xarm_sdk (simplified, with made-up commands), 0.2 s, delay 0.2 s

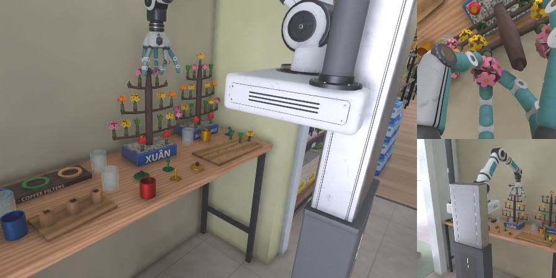R 674 -53 364, 1 0 -100, 100 -2 1, 27, tips 0 -21 145, 89 -29 145, 12 18 146, -14 18 146, -89 -29 145. Base. Camera -183 727 500, 56 -75 -34, -79 -61 5
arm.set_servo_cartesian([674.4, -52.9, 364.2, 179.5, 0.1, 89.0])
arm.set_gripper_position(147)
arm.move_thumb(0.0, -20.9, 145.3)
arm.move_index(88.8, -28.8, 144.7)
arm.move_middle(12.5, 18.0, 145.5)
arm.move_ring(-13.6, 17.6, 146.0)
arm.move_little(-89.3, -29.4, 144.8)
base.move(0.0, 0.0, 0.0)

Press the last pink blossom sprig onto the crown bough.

arm.set_servo_cartesian([674.2, -48.4, 362.6, 180.0, 0.2, 88.9])
arm.set_gripper_position(161)
arm.move_thumb(0.0, -22.8, 145.4)
arm.move_index(88.9, -29.0, 144.6)
arm.move_middle(13.2, 19.7, 145.9)
arm.move_ring(-14.6, 18.5, 145.4)
arm.move_little(-90.0, -29.6, 144.7)
base.move(-0.1, 0.2, 0.0)
